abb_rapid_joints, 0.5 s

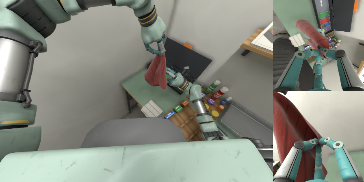R joints 9 27 -4 94 145 -59 78, 528 -182 1063, 53 81 26, 54 -8 -84, 8, tips 0 -9 147, 10 6 147, -13 8 146. L joints 108 9 -88 93 124 -79 -112, 484 -132 1229, 16 -44 -88, 73 -55 40, 0, tips 0 10 144, 3 -4 142, -7 -4 143. Torso joints 468. Base. Head -3 56. Camera 97 -6 1492, 55 -3 -83, -5 -100 0
T_ROB_R: MoveAbsJ [9.3,27.3,-3.5,93.8,144.6,-59.3,77.8], vmax, fine, tool0;
T_ROB_R: g_MoveTo 7.8;
T_ROB_R: Set_thumb [0.0,-8.8,146.6];
T_ROB_R: Set_index [10.2,5.9,146.7];
T_ROB_R: Set_middle [-12.9,7.8,146.4];
T_ROB_L: MoveAbsJ [108.3,9.4,-87.7,92.8,123.6,-79.4,-112.0], vmax, fine, tool0;
T_ROB_L: g_MoveTo 0.0;
T_ROB_L: Set_thumb [0.0,10.3,144.0];
T_ROB_L: Set_index [3.1,-4.2,142.1];
T_ROB_L: Set_middle [-7.4,-3.8,143.2];
Set_torso [468.3];
Set_base [0.0,0.0,0.0];
Set_head [-3.1,56.1];

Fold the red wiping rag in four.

T_ROB_R: g_MoveTo 0.0;
T_ROB_R: Set_thumb [0.0,-0.4,146.4];
T_ROB_R: Set_index [1.9,1.0,147.0];
T_ROB_R: Set_middle [-5.7,3.6,146.5];
T_ROB_L: g_MoveTo 19.3;
T_ROB_L: Set_thumb [0.0,-10.8,130.3];
T_ROB_L: Set_index [-18.5,10.5,121.4];
T_ROB_L: Set_middle [17.8,10.0,122.3];
Set_base [-0.1,0.0,0.0];
